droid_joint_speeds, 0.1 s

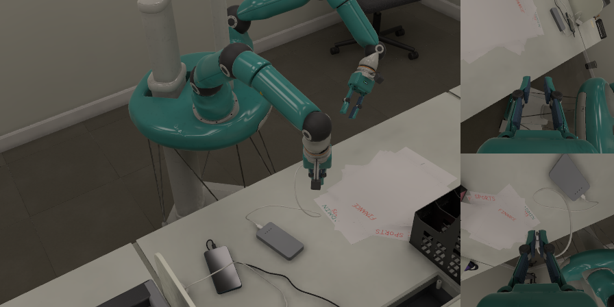R joints 37 32 67 -4 78 -134, 454 -507 221, -1 26 -97, -99 -14 -3, 6. L joints -7 61 82 40 59 100, 502 -66 128, -28 -77 -58, -79 -17 60, 26. Torso joints 541. Camera 581 -1623 1276, -24 72 -65, 97 25 -8

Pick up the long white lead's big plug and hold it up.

[-0.28, 0.20, 0.18, 0.08, 0.15, 0.09, 1.00, -0.05, -0.05, 0.26, 0.37, -0.26, 0.39, 0.73, 0.000]
